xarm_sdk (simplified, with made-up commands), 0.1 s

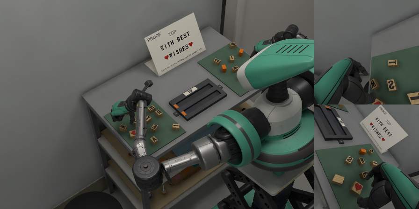R 406 -337 911, -1 0 -100, 87 50 -1, 32, tips 15 14 125, 15 78 125, 6 43 74, -10 41 66, -21 39 60. L 519 359 924, -1 0 -100, -89 -47 0, 32, tips 15 -14 125, 15 -78 125, 6 -43 74, -10 -40 66, -22 -39 60. Base. Camera -522 901 2315, 55 -38 -75, -61 -79 -5
right.set_servo_cartesian([406.5, -336.9, 911.2, -179.4, -0.3, 119.7])
right.set_gripper_position(282)
right.move_thumb(15.2, 14.0, 124.7)
right.move_index(15.4, 78.2, 125.4)
right.move_middle(6.4, 43.4, 73.9)
right.move_ring(-9.7, 40.5, 66.1)
right.move_little(-21.2, 39.2, 59.6)
left.set_servo_cartesian([519.1, 359.3, 923.8, 179.8, 0.3, -62.3])
left.set_gripper_position(282)
left.move_thumb(15.3, -14.0, 124.7)
left.move_index(15.4, -78.2, 125.4)
left.move_middle(6.4, -43.4, 73.9)
left.move_ring(-9.8, -39.8, 65.7)
left.move_little(-21.7, -39.4, 59.7)
base.move(0.0, 0.0, 0.0)

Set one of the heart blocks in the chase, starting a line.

right.set_servo_cartesian([406.4, -337.2, 911.3, -179.4, -0.3, 119.7])
right.set_gripper_position(236)
right.move_thumb(15.2, 18.0, 124.7)
right.move_index(15.4, 73.2, 125.5)
right.move_middle(6.4, 43.4, 73.8)
right.move_ring(-9.6, 40.5, 66.2)
right.move_little(-21.0, 39.3, 59.6)
left.set_servo_cartesian([523.2, 367.7, 911.5, 180.3, 0.3, -60.5])
left.set_gripper_position(242)
left.move_thumb(15.3, -17.0, 124.7)
left.move_index(15.4, -73.2, 125.5)
left.move_middle(6.4, -43.3, 73.8)
left.move_ring(-9.9, -39.8, 65.5)
left.move_little(-21.5, -39.4, 59.7)
base.move(0.1, -0.3, 0.0)
